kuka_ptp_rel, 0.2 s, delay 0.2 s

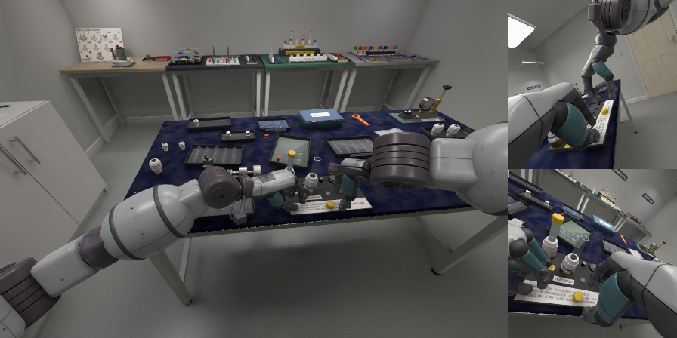R joints 137 67 -111 134 48 -76 91, 635 -268 64, 0 0 -100, 96 -28 0, 44, tips 21 26 153, 34 90 155, 9 90 155. L joints 80 35 -60 115 69 -33 0, 639 -141 36, 5 -58 -81, -41 73 -55, 0, tips 22 -44 153, 24 -73 155, 9 -54 93. Torso joints 296. Base. Head -1 40. Camera 257 -2 495, 76 -2 -65, -2 -100 0

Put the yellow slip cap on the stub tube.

R: PTP_REL {A1 -1.47, A2 -2.51, A3 0.07, A4 -1.04, A5 -0.66, A6 -0.04, A7 1.01}
R: GRIP(37.9)
R: SET_thumb({thumb_x 0.9, thumb_y 4.7, thumb_z -1.0})
R: SET_index({index_x 0.6, index_y -3.0, index_z 0.0})
R: SET_middle({middle_x 0.0, middle_y -3.5, middle_z -0.6})
L: PTP_REL {A1 0.02, A2 0.04, A3 -0.02, A4 -0.14, A5 0.28, A6 0.10, A7 -0.23}
L: GRIP(19.6)
